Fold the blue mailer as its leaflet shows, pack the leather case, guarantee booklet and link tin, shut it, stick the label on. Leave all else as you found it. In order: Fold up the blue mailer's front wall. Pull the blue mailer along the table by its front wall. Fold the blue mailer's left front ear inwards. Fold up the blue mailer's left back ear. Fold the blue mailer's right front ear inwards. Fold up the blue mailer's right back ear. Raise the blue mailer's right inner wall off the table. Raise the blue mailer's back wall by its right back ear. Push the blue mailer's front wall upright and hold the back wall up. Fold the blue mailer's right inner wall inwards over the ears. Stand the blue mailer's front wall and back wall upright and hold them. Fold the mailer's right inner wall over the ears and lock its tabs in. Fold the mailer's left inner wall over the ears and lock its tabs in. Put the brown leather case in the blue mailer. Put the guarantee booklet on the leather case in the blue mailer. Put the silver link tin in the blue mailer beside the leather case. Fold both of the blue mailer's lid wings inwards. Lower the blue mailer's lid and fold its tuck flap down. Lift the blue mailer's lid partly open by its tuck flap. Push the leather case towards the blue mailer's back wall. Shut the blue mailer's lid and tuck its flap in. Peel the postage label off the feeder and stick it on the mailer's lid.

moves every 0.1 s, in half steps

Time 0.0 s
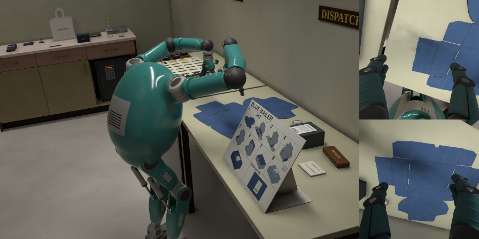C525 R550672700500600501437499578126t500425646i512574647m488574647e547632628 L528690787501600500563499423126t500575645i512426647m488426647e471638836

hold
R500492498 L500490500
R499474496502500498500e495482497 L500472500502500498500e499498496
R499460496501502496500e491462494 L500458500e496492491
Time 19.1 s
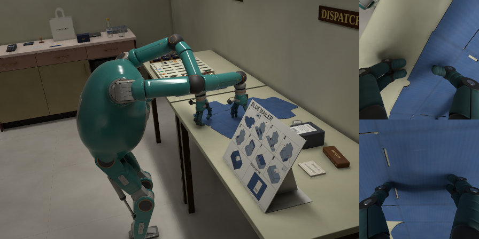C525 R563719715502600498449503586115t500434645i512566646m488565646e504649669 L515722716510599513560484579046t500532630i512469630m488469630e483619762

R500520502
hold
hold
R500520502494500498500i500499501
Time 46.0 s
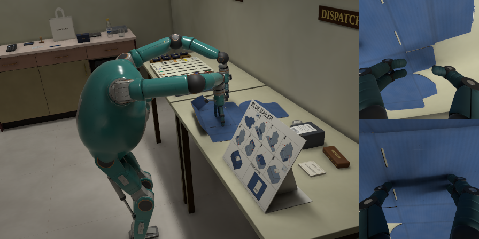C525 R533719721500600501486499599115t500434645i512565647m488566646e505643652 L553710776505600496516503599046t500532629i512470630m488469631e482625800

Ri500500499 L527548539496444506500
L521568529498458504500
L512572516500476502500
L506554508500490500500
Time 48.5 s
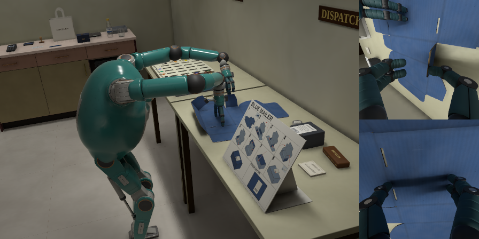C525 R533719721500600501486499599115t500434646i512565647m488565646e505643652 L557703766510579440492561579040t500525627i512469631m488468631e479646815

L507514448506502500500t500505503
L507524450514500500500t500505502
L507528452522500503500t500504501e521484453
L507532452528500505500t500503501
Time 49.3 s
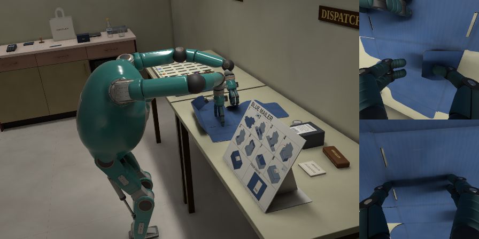C525 R533719721500600501486499599115t500433646i512565647m488565646e505643653 L559715747508593465490535593048t500534630i512469631m488468631e487645793

L504522488
Ri500501500 Lt500499501
L502502502
L500484512t500499501
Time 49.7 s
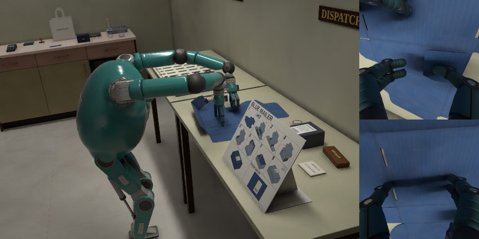C525 R533719721500600501486499599115t500433646i512565647m488565646e505643653 L560717745508594466490534593048t500533631i512469631m488468631e487647792

L495462522502500502500t500499500
L487444524506500502500e491448524
L477438519512500502500
L459442529516500500500
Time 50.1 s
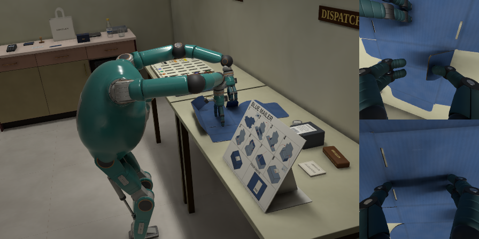C525 R533719721500600501486499599115t500433645i512565646m488565646e505643653 L556706750507595471490530595047t500533631i512469631m488468631e485637797

L445452541518500500500t500499499
L441462547518498500500
L443474545516498498500t500500499
L459484533512500500500e471460531
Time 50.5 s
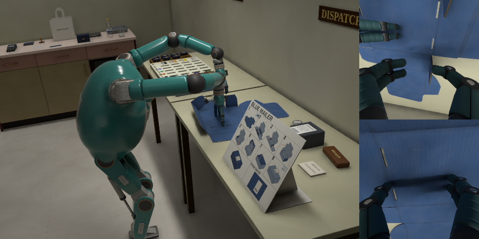C525 R533719721500600501486499599115t500433645i512565646m488565646e505643653 L545698758509598482489519598046t500532630i512469631m488468631e478623809

L475490519508500502500e482472514
L490498508
hold
hold
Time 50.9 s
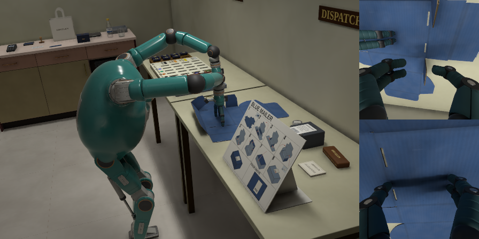C525 R533719721500600501486499599115t500433645i512565646m488565646e505643653 L540696762509599487489514598047t500532630i512469631m488468631e476620810

hold
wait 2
L504502502
L504504502
hold
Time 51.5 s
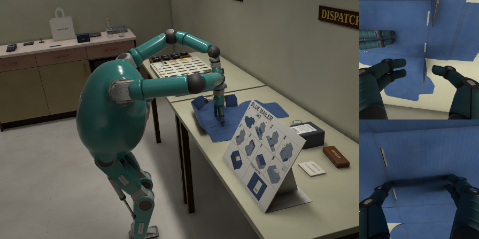C525 R533719721500600501486499599115t500433645i512565646m488565646e505643653 L540696762508599487489514598047t500532630i512469631m488468631e476620810

Rm500500501
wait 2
Rt500504500 Lt500503502i500497502m500497502
Lt500519508i500481509m500481509
Lt500542508i500454509m500455509
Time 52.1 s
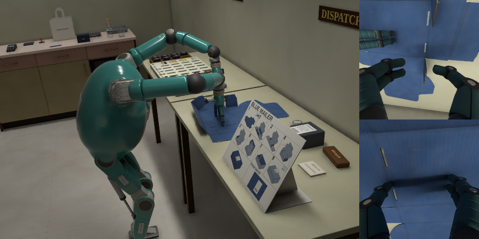C525 R534719721500600501486499599115t500433645i512566647m488566647e505643652 L540696762509599487489514598051t500534631i512467632m488466632e476620810

Rt500504501 Lt500557497i500439497m500440497
Rm500499500 Lt500548488i500450488m500450488
Rt500504502 Lt500529488
Lt500513492
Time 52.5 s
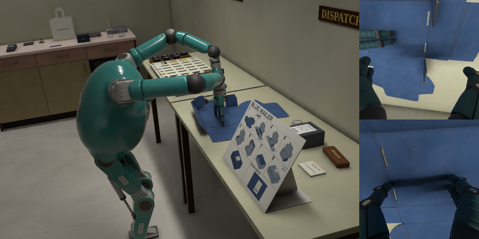C525 R534720721500600502486498599115t500433645i512566647m488566647e505643652 L540696762509599487489514598126t500597629i512402631m488401631e476620810

hold
Li500497498
R498504496t500510501i500492501m500492500 Lt500492507i500510506m500509505
R498470492t500513500i500488500m500488500 Lt500488510i500513508m500513508
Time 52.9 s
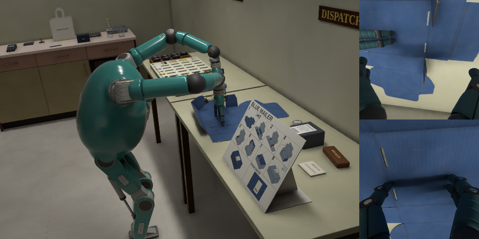C525 R533719721500600501486499599113t500435646i512565647m488564647e505643652 L541696762508599487489514598126t500600627i512401631m488400630e476620810

R496438486498496500500i500488500m500488500e494458484 Lt500488510i500513508m500513508
R494422482500488500500t500506500i500489500m500489500e491450478 Lt500488509i500510507m500512508
R489436478500476500500t500503500i500488499m500488499 L496500496500490500500t500489508i500512508m500513508
R485454476500464500500t500503500i500488496m500488495 L492504488498472504500t500488507i500512507m500512507
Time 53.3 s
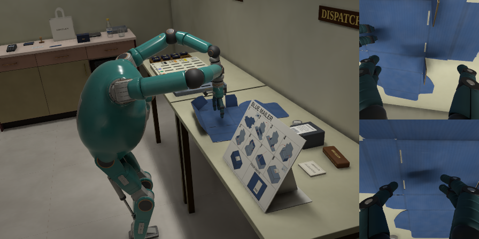C525 R532705717500600501477500597085t500447646i512549647m488549647e503634647 L541696762509599487486514598126t500585640i512417641m488417641e475619810

R483468472500454502500t500506500i500488491m500488490 L490504482498458508500t500489506i500513505m500511506
R483476472500450502500t500508498i500487485m500487485 L491500478498454508500t500490504i500512503m500510504
R481482471498448500500t500509495i500493490m500496493 L489500478498452508500t500493502m500509502
R479486471498448500500t500509492i500497493m500497494 L488502482498452508500t500494501i500506501e503482480
